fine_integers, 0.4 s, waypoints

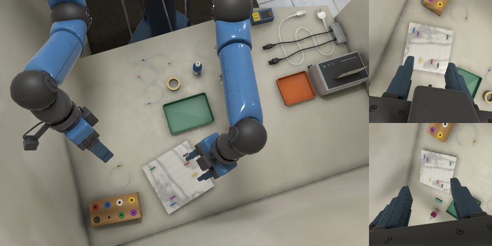R 675 -155 375, 43 24 -87, -63 -61 -48, 62. L 743 86 305, 22 -45 -86, -90 -44 0, 52. Base. Camera 749 57 1042, -17 1 -98, 10 100 -1
67483,-15534,37460,-24681,10859,-4357,6158,74303,8621,30524,23658,-14843,6386,5171,0,0,0

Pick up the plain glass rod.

67544,-15611,27023,-24681,10862,-4345,6158,74321,8531,20128,23661,-14844,6372,5171,-19,-1,-7
